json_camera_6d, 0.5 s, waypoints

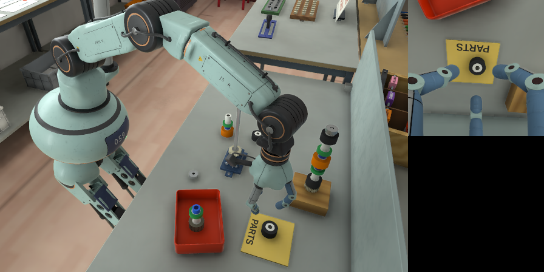R 147 157 765, -1 76 65, 71 -45 54, 52, tips 0 -34 146, 29 17 146, -29 17 147. Base. Camera 745, 1 -76 -65
{"arm": {"position": [0.147, 0.157, 0.765], "rotation": [-0.703, -0.466, 0.538, 0.711, -0.451, 0.539], "gripper": 0.052, "thumb": [0.000, -0.034, 0.146], "index": [0.029, 0.017, 0.146], "middle": [-0.029, 0.017, 0.147]}, "base": [0.000, 0.000, 0.000]}

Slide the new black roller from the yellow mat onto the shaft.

{"arm": {"position": [0.174, 0.211, 0.805], "rotation": [-0.673, -0.479, 0.563, 0.740, -0.436, 0.513], "gripper": 0.051, "thumb": [0.000, -0.034, 0.146], "index": [0.029, 0.017, 0.146], "middle": [-0.029, 0.016, 0.147]}, "base": [0.000, 0.000, 0.000]}
